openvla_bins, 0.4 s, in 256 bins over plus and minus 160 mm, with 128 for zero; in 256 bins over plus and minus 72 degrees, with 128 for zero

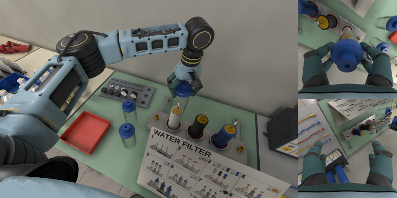R 530 138 212, -37 33 87, -59 -80 6, 112, tips 19 -66 131, 19 66 131, -19 66 131, -19 -66 131. L 130 -32 537, 0 64 77, -100 7 -6, 56, tips 19 35 130, 19 -37 131, -19 -36 131, -19 36 131. Base. Head 25 50. Camera 1506, 0 -64 -76

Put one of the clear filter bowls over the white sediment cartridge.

128 128 128 128 128 128 255 128 128 128 128 128 128 128 128 128 128 128 128 129 158 164 128 128 128 94 128 128 128 128 128 128 128 128 128 128 128 128 128 128 128 128 128
